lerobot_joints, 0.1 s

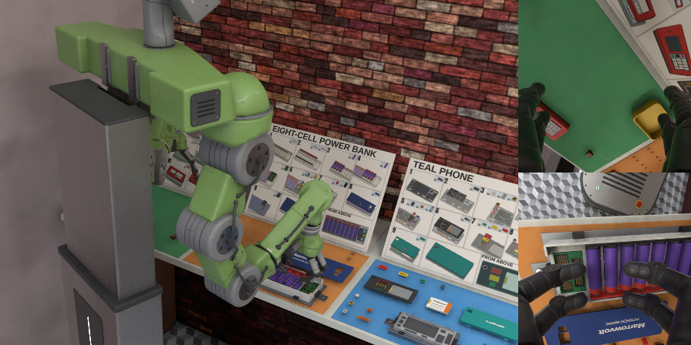R joints -9 -27 39 102 123 155 18, 355 -115 43, -5 14 -99, -33 93 15, 37, tips 18 -26 132, 18 27 131, -18 27 131, -18 -27 131. L joints 45 -30 81 61 120 147 -128, 338 455 111, 0 0 -100, 92 -39 0, 126, tips 18 74 147, 18 -74 147, -18 -74 147, -18 74 147. Torso joints 721. Base. Camera -628 -1095 1029, 58 68 -45, 77 -64 4
{"right_j1.pos": -9.2, "right_j2.pos": -26.6, "right_j3.pos": 39.2, "right_j4.pos": 101.9, "right_j5.pos": 123.3, "right_j6.pos": 155.1, "right_j7.pos": 17.7, "right_grip.pos": 29, "right_thumb_x.pos": 18.5, "right_thumb_y.pos": -26.0, "right_thumb_z.pos": 131.8, "right_index_x.pos": 18.4, "right_index_y.pos": 26.5, "right_index_z.pos": 131.0, "right_middle_x.pos": -18.4, "right_middle_y.pos": 26.7, "right_middle_z.pos": 131.1, "right_ring_x.pos": -18.4, "right_ring_y.pos": -27.3, "right_ring_z.pos": 131.5, "left_j1.pos": 45.1, "left_j2.pos": -30.1, "left_j3.pos": 80.8, "left_j4.pos": 61.5, "left_j5.pos": 120.3, "left_j6.pos": 147.4, "left_j7.pos": -127.6, "left_grip.pos": 100, "left_thumb_x.pos": 18.4, "left_thumb_y.pos": 74.0, "left_thumb_z.pos": 146.6, "left_index_x.pos": 18.4, "left_index_y.pos": -74.1, "left_index_z.pos": 146.5, "left_middle_x.pos": -18.4, "left_middle_y.pos": -74.1, "left_middle_z.pos": 146.5, "left_ring_x.pos": -18.4, "left_ring_y.pos": 74.1, "left_ring_z.pos": 146.5, "t1.pos": 721.1, "forward.pos": 0.0, "left.pos": 0.0, "turn_left.pos": 0.0}

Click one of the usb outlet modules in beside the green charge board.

{"right_j1.pos": -19.4, "right_j2.pos": -27.0, "right_j3.pos": 37.2, "right_j4.pos": 107.4, "right_j5.pos": 121.1, "right_j6.pos": 155.8, "right_j7.pos": 28.4, "right_grip.pos": 21, "right_thumb_x.pos": 18.5, "right_thumb_y.pos": -23.4, "right_thumb_z.pos": 130.9, "right_index_x.pos": 18.4, "right_index_y.pos": 19.3, "right_index_z.pos": 130.2, "right_middle_x.pos": -18.4, "right_middle_y.pos": 19.5, "right_middle_z.pos": 130.3, "right_ring_x.pos": -18.4, "right_ring_y.pos": -19.9, "right_ring_z.pos": 130.5, "left_j1.pos": 45.1, "left_j2.pos": -30.0, "left_j3.pos": 80.7, "left_j4.pos": 61.5, "left_j5.pos": 120.4, "left_j6.pos": 147.4, "left_j7.pos": -127.6, "left_grip.pos": 100, "left_thumb_x.pos": 18.4, "left_thumb_y.pos": 74.0, "left_thumb_z.pos": 146.6, "left_index_x.pos": 18.4, "left_index_y.pos": -74.1, "left_index_z.pos": 146.5, "left_middle_x.pos": -18.4, "left_middle_y.pos": -74.1, "left_middle_z.pos": 146.5, "left_ring_x.pos": -18.4, "left_ring_y.pos": 74.1, "left_ring_z.pos": 146.5, "t1.pos": 721.1, "forward.pos": 0.0, "left.pos": -0.1, "turn_left.pos": 0.0}
